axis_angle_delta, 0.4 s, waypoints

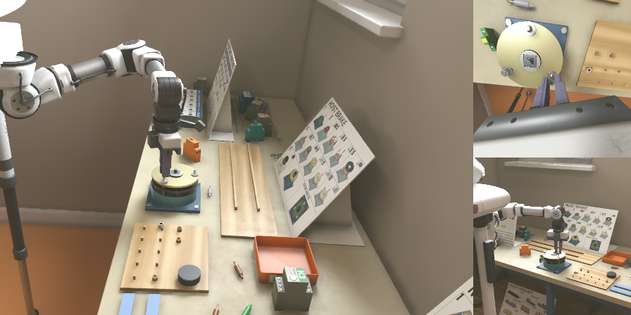R 656 -154 114, 0 0 -100, 32 -95 1, 12. Base. Camera 692 -1167 684, 13 88 -45, 99 -9 11

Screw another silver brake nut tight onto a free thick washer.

position: 0.0 0.0 -1.0; rotation: 0.00 -0.01 -1.00 3.5; gripper: 0.9
base: 0.0 0.0 0.0
